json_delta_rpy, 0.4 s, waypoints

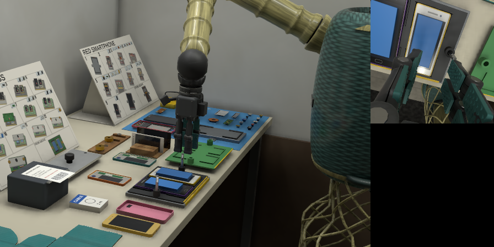R 554 210 916, 1 0 -100, -21 -98 -1, 40. Base. Camera 372 1863 1494, 11 -95 -30, -99 -13 7

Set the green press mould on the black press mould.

{"arm": {"position": {"x": -23.7, "y": -106.6, "z": -26.2}, "rotation": {"roll": -0.3, "pitch": 0.3, "yaw": -0.5}}, "base": {"forward": 0.1, "left": 0.0, "turn_left": 0.0}}
